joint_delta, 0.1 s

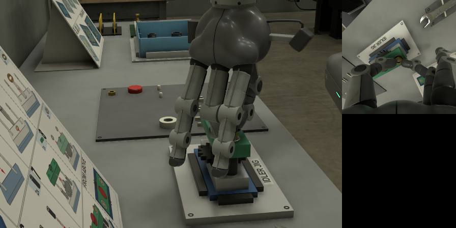R joints -29 16 23 111 -25 64 -27, 369 362 969, 0 0 -100, 41 91 -1, 9, tips 0 -18 158, 30 100 174, 0 15 160, -30 100 174. Torso joints 696. Camera 372 994 1231, 12 -93 -35, -99 -12 -2

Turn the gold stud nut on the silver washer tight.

R469496462504517490740491t500506497i500498501m500490495r500498501
